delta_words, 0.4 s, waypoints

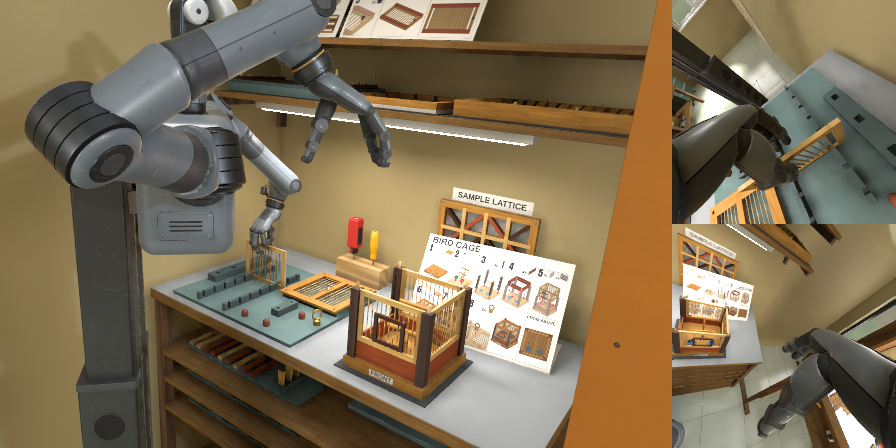R 21 147 875, 0 100 0, 98 0 21, 96, tips 17 -13 122, 29 106 123, 6 107 125, -18 107 121. L -208 610 1721, 14 97 18, 60 -23 77, 31, tips 17 -23 123, 26 -70 125, 6 -70 125, -13 -40 67. Camera 1588, 2 29 96, 100 -6 0

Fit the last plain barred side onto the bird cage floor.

R right 0 tipaway 0t500500500i500500500m500500500r500500500 L right 0 close 22t501490501i499513498m500514497r500501500
